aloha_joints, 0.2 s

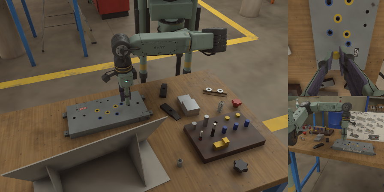R joints -26 112 79 108 66 93 -9, 606 -237 84, 0 1 -100, -97 -25 0, 16. Torso joints 560. Base. Camera 1359 -198 731, -76 3 -65, 6 100 -2
[-0.458, 1.951, 1.385, 1.885, 1.155, 1.625, -0.158, 0.13, 0.560, 0.000, 0.000, 0.000]

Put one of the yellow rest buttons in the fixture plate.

[-0.342, 1.912, 1.376, 1.855, 1.192, 1.651, -0.244, 0.07, 0.558, 0.000, 0.000, 0.000]
